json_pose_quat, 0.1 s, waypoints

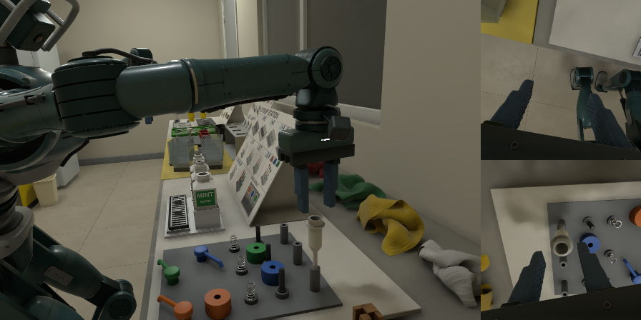R 524 -480 183, 0 -2 -100, -100 0 0, 40. L 344 286 252, 1 0 -100, -18 -98 0, 65. Base. Camera 241 -903 392, 33 91 -26, 93 -36 -5
{"right": {"position": [0.524, -0.480, 0.183], "rotation": [0.007, 0.708, -0.706, 0.006], "gripper": 0.040}, "left": {"position": [0.344, 0.286, 0.252], "rotation": [0.001, 0.996, -0.088, 0.003], "gripper": 0.065}, "base": [0.000, 0.000, 0.000]}

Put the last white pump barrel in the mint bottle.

{"right": {"position": [0.523, -0.477, 0.174], "rotation": [0.008, 0.710, -0.704, 0.009]}, "left": {"rotation": [0.002, 0.997, -0.082, 0.004]}}
